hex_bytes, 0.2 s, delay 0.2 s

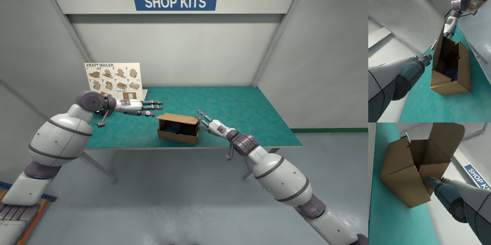R 179 588 499, 3 69 73, -77 -45 46, 36, tips 73 128 92, 39 179 117, 6 190 126. L -236 491 492, 12 93 35, -91 24 -32, 35, tips 73 -128 92, 37 -177 119, 6 -189 126. Base. Head 0 48. Camera 1457, 0 74 67, 100 0 0

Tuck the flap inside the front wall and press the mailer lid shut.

800800800800800800B7A7F08028028007F280C8008008008EB8296BE6F5944833B3B7E67FB802800800800800800800800800800800800
